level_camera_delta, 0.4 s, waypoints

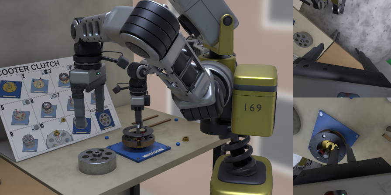R -37 533 1476, 0 100 0, 4 0 100, 23. L -142 322 964, 0 100 0, -27 0 -96, 110. Base. Camera 618, 0 28 96, 100 1 0

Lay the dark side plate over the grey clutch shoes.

R501507500499499500477 L500500500 B500500500
